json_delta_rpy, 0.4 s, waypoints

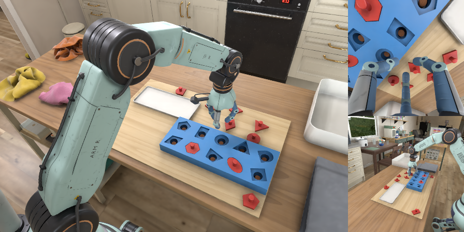R 491 -151 885, 0 1 -100, 99 14 0, 35, tips 0 -25 146, 22 13 147, -23 13 147. Base. Camera -78 -353 1526, 57 40 -71, 50 -86 -8

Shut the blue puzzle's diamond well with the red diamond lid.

{"arm": {"position": {"x": 58.1, "y": -21.8, "z": -21.7}, "rotation": {"roll": -0.5, "pitch": -0.1, "yaw": 0.0}, "thumb": {"thumb_x": 0.0, "thumb_y": -0.1, "thumb_z": 0.0}, "index": {"index_x": 0.9, "index_y": 0.2, "index_z": 0.0}, "middle": {"middle_x": -0.1, "middle_y": 0.1, "middle_z": 0.0}}, "base": {"forward": -0.1, "left": -0.1, "turn_left": 0.0}}
